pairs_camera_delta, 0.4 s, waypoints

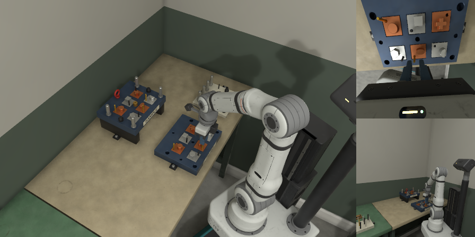R 107 89 1337, -4 67 74, 49 -63 60, 18. Base. Camera 1142, 4 -67 -74

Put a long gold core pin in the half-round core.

position x=+47 y=-106 z=+92 rotation rx=+0.0 ry=+0.1 rz=+0.0 | base forward=+0 left=+0 turn_left=+0.0
